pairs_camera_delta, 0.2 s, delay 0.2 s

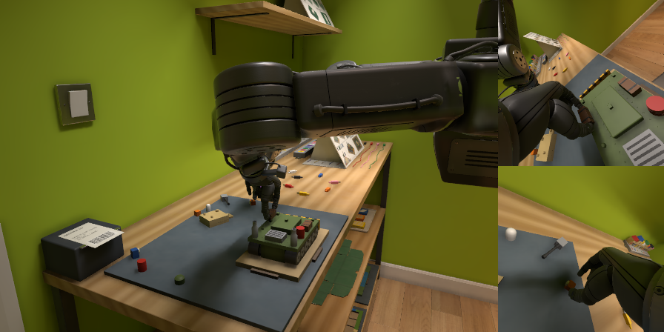R 10 85 1062, 1 96 27, -36 -24 90, 15, tips 13 20 104, 13 59 105, 5 37 62, -8 34 56, -18 33 50. L 50 107 816, 2 96 27, -46 25 -85, 16, tips 13 -19 104, 12 -58 105, 6 -37 53, -9 -35 47, -18 -35 43. Base. Camera 411, -2 -96 -27

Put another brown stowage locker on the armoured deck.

R: position x=+0 y=+0 z=+0 grip=-1 thumb thumb_x=+0 thumb_y=+0 thumb_z=+0 index index_x=+0 index_y=+0 index_z=+0 middle middle_x=+0 middle_y=+0 middle_z=+0 ring ring_x=+0 ring_y=+0 ring_z=+0 little little_x=+1 little_y=-1 little_z=+1 | L: position x=+1 y=+10 z=+2 grip=-16 thumb thumb_x=+1 thumb_y=-17 thumb_z=-5 index index_x=+2 index_y=+16 index_z=-5 middle middle_x=+0 middle_y=+0 middle_z=+1 ring ring_x=+0 ring_y=+0 ring_z=+0 little little_x=+0 little_y=+0 little_z=+0 | base forward=+0 left=+0 turn_left=+0.0
